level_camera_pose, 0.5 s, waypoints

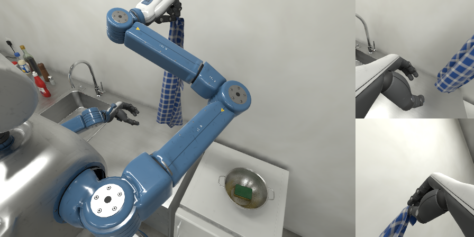R -3 283 867, 59 53 61, 37 -85 37, 0, tips 21 49 175, 33 65 176, 9 66 177, -15 61 80, -31 59 72. L -220 847 815, 72 68 14, 22 -4 -97, 64, tips 21 -24 177, 34 -109 178, 9 -109 178, -14 -57 94, -30 -56 84. Camera 1149, 2 72 69, 100 -3 0
R499571467559553561537415537000t500500500i500500500m500500500r500500500l500500500 L445712454572568514522496403064t500500500i500500500m500500500r500500500l500500500

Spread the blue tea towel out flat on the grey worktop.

R500571467559552561537415537000t503528489i496489495m498488492l501500501 L458716453561574528543499410064r500500499
